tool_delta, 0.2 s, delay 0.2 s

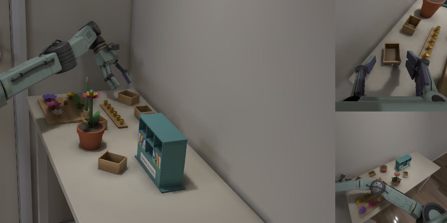R -133 672 1857, 59 70 -39, -55 0 -83, 76. Base. Camera 746, 3 39 92, 100 -8 0

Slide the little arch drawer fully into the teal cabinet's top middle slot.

R496501505500500500500 B500500500
